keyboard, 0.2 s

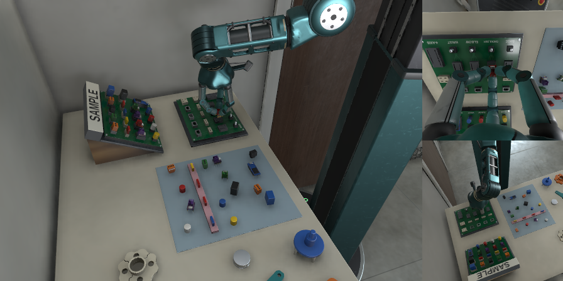R 19 548 743, 6 100 0, -23 1 -97, 9, tips 0 -13 152, 12 7 152, -10 6 152. Base. Camera 1370, 0 67 74, 100 0 0

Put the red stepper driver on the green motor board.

> x9
